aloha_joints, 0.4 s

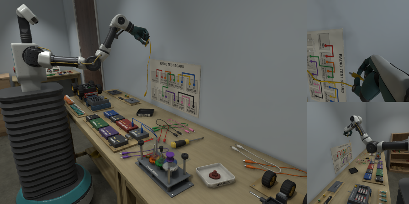R joints 77 20 75 9 -92 -55, 652 -448 481, 39 -59 -71, 87 50 6, 1, tips 19 35 106, 19 56 107, 6 46 62, -10 44 56, -22 42 51. Torso joints 341. Base. Camera -95 -1614 533, 53 79 -31, 83 -56 -3
[1.342, 0.350, 1.313, 0.161, -1.608, -0.969, 0.01, 0.019, 0.035, 0.106, 0.019, 0.056, 0.107, 0.006, 0.046, 0.062, -0.010, 0.044, 0.056, -0.022, 0.042, 0.051, 0.341, 0.000, 0.000, 0.000]

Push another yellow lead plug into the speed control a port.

[1.344, 0.341, 1.318, 0.152, -1.613, -0.968, 0.00, 0.020, 0.046, 0.100, 0.021, 0.046, 0.101, 0.006, 0.046, 0.062, -0.010, 0.044, 0.055, -0.022, 0.042, 0.051, 0.341, -0.001, -0.083, 0.004]
